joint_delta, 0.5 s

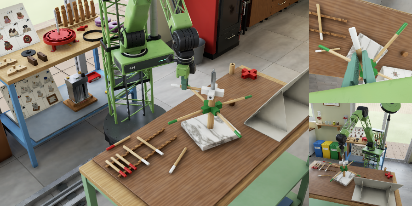R joints 4 31 97 0 53 129, 843 -56 1051, -1 0 -100, -73 69 0, 11. Torso joints 588. Base. Camera 2073 -717 1972, -75 31 -58, 41 91 -4

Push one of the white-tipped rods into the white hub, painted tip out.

R497501497500501503489 B500500500
